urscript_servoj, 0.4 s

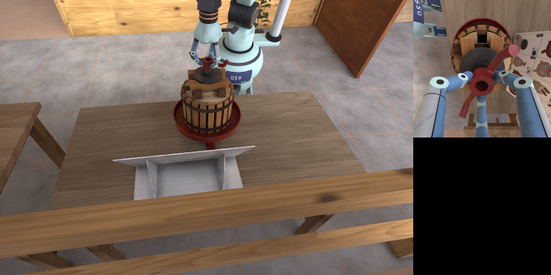R joints 33 3 107 6 63 -6, 339 -213 350, -1 0 -100, 87 -49 -1, 36, tips 0 -27 147, 24 13 146, -21 10 145. Torso joints 226. Base. Camera 1085 -305 809, -64 8 -76, 11 99 2
servoj([0.5697, 0.0475, 1.8629, 0.0975, 1.0963, -0.0995])
rq_move(191)
set_thumb([0.000, -0.027, 0.147])
set_index([0.024, 0.013, 0.146])
set_middle([-0.021, 0.010, 0.145])
set_torso([0.226])
set_base([0.000, 0.000, 0.0000])

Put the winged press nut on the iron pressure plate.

servoj([0.5666, 0.0523, 1.8584, 0.0969, 1.0957, 0.7632])
rq_move(217)
set_thumb([0.001, -0.008, 0.139])
set_index([0.005, -0.002, 0.135])
set_middle([-0.007, 0.001, 0.138])
set_base([0.000, 0.000, 0.0002])
